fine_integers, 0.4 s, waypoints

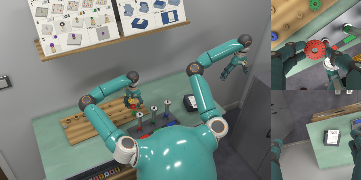R 341 -490 405, 0 0 -100, 0 100 0, 126, tips 0 -75 146, 12 74 147, -12 74 147. L 456 90 200, 1 0 -100, -40 -92 0, 35, tips 0 26 146, 12 -27 147, -12 -26 146. Base. Camera -671 374 1376, 72 -19 -67, -26 -96 -1
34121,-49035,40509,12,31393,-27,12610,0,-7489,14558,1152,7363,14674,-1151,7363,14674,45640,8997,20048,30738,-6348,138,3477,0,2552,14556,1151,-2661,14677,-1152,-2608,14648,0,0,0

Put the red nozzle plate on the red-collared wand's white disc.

34119,-49038,40519,12,31388,-30,12610,0,-7487,14560,1151,7360,14675,-1152,7360,14675,39976,6564,20159,30733,-6343,39,1943,0,1657,14255,1151,-1967,14470,-1151,-1908,14448,3,-5,0
